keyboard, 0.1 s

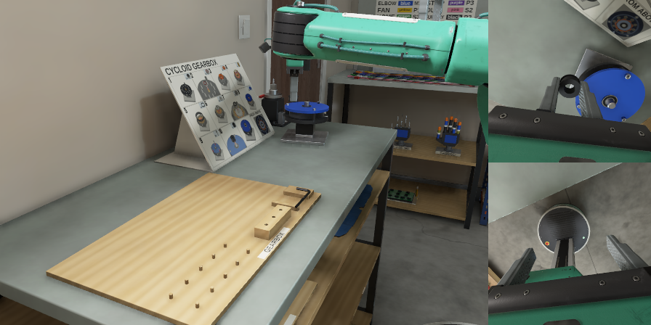R 499 25 1220, -1 100 -1, 62 1 78, 110. L 148 243 1285, 0 100 -1, 10 1 100, 30. Base. Camera 403, 0 33 94, 100 0 0

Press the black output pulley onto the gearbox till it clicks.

L> d12 r1 w19 x29
